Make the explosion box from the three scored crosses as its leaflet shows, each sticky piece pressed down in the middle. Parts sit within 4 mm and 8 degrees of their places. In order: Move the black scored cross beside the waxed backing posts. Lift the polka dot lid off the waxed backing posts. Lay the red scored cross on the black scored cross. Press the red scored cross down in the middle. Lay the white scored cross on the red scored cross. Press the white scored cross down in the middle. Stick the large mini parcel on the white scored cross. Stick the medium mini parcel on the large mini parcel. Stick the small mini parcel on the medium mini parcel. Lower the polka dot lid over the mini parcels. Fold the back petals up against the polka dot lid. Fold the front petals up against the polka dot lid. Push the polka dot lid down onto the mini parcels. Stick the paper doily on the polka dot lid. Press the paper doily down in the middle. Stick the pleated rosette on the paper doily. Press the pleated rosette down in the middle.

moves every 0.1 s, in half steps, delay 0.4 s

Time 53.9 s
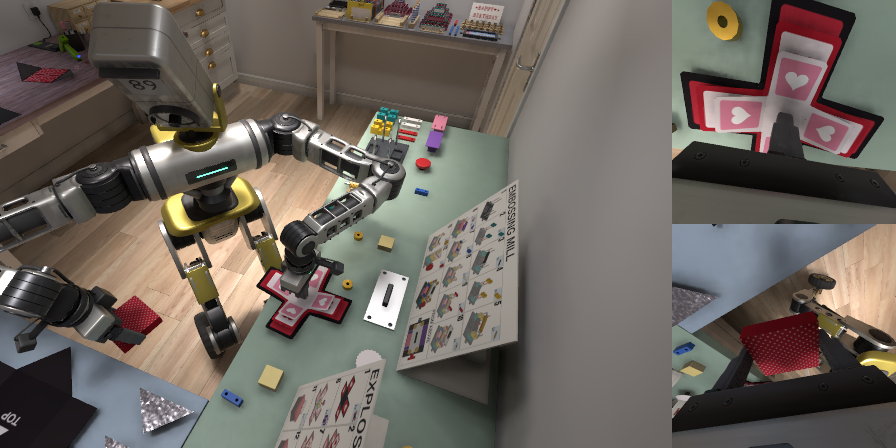C547 R393672338518595525419500558086e317631349 L481694371500600500456500410000e531641422

L502430514
L506424524
L508434526
L506452524500500498500
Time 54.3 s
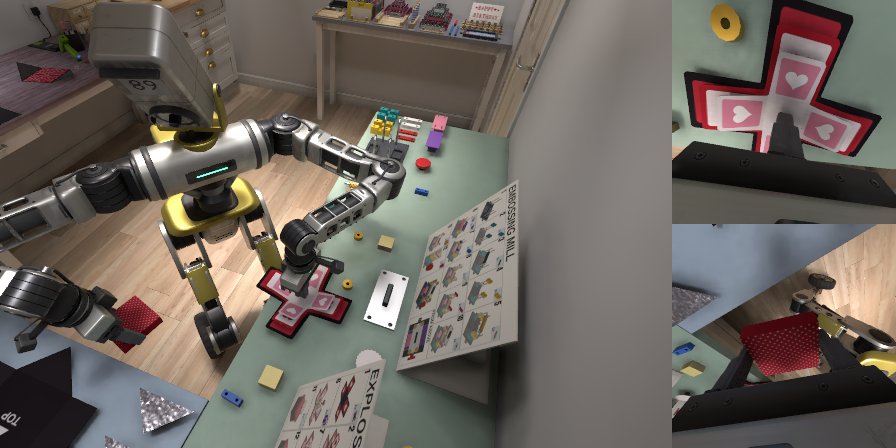C547 R393672337518595525419500558086e317631349 L481688371500600500456500410000e532639422

L504474514
hold
L500500500
hold
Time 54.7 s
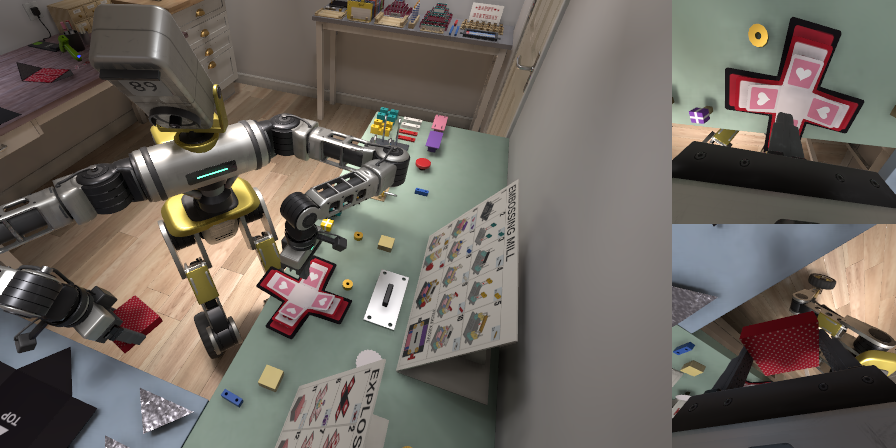C547 R394672337518595525419500558086e317632349 L482677376500600500456500410000e534632426

B499500501
B495500511
B488500529
B480499546
L502500504 B477499554
